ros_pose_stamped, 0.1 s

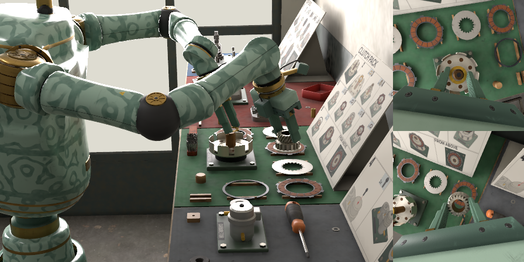R 644 -120 997, 32 22 -92, 58 -82 0, 47. L 523 89 948, 37 -16 -92, -42 -91 -1, 40. Base. Camera 470 -1547 1499, -2 95 -33, 100 1 -3
right_pose: {position: {x: 0.6445, y: -0.1202, z: 0.9973}, orientation: {x: -0.934, y: -0.297, z: -0.189, w: 0.060}}
right_gripper: {position: 0.0465}
left_pose: {position: {x: 0.5232, y: 0.0889, z: 0.9482}, orientation: {x: 0.956, y: -0.210, z: 0.200, w: 0.039}}
left_gripper: {position: 0.0396}
base: {forward: 0.0000, left: 0.0000, turn_left: 0.000}

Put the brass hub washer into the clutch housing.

right_pose: {position: {x: 0.6441, y: -0.1200, z: 0.9983}, orientation: {x: -0.934, y: -0.297, z: -0.189, w: 0.060}}
right_gripper: {position: 0.0296}
left_pose: {position: {x: 0.5212, y: 0.0864, z: 0.9456}, orientation: {x: 0.956, y: -0.210, z: 0.200, w: 0.039}}
left_gripper: {position: 0.0284}
base: {forward: 0.0000, left: -0.0001, turn_left: 0.000}
